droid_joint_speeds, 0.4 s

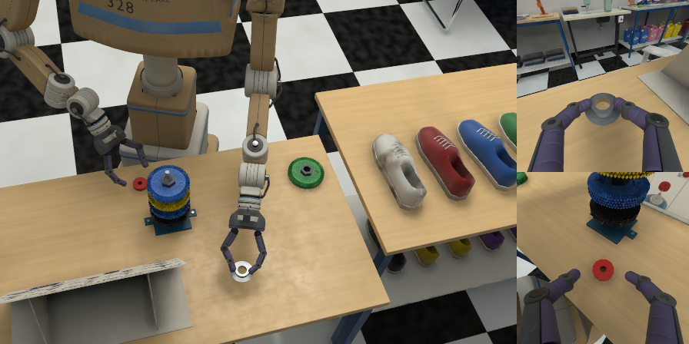R joints 10 26 -59 100 -18 -35 116, 298 -23 46, 36 59 -72, 85 -52 0, 67, tips 0 -42 146, 0 42 147. L joints 9 4 1 69 -1 -15 93, 557 319 70, 88 3 -47, 3 -100 -1, 30, tips 0 24 146, 0 -23 146. Torso joints 618. Base. Camera 1205 317 1381, -59 1 -81, -11 99 9

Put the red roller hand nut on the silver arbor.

[0.00, 0.00, 0.00, 0.00, -0.01, 0.00, 0.00, 0.46, 0.000, 0.000, 0.000, 0.000, 0.000, 0.000, -0.41, 0.07, -0.10, 1.09, -0.32, -0.64, 0.12, 0.88, 0.000, 0.000, 0.000, 0.000, 0.000, 0.000, -0.001, 0.000, 0.000, 0.000]
